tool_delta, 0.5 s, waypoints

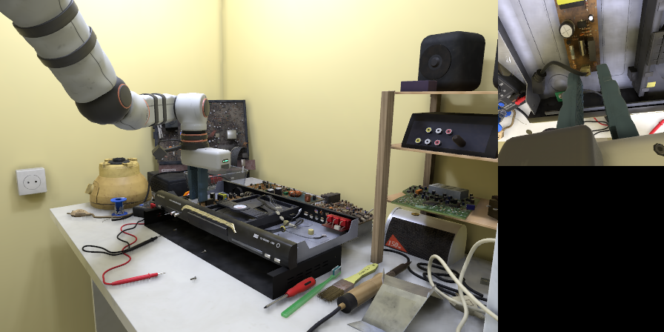R -130 241 877, 0 100 0, 76 0 -65, 20. Camera 1070, 0 19 98, 100 0 0

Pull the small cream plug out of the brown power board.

R500502501499501500480
